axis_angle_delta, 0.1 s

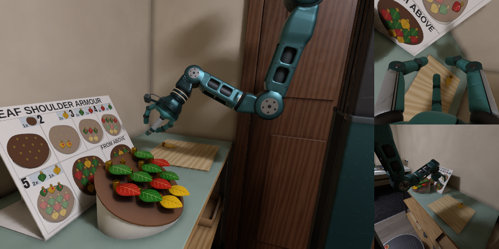R 533 99 158, 68 -11 -72, 21 -91 35, 43, tips 0 -30 152, 26 15 153, -26 15 153. Base. Camera 99 794 356, 38 -90 -22, -92 -40 5

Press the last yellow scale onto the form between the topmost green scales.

position: 1.7 -5.1 -1.4; rotation: 0.05 0.14 0.99 3.0; gripper: 4.3; thumb: 0.0 0.0 0.0; index: 0.0 0.0 0.0; middle: -0.1 0.0 0.0
base: 0.0 0.0 0.0
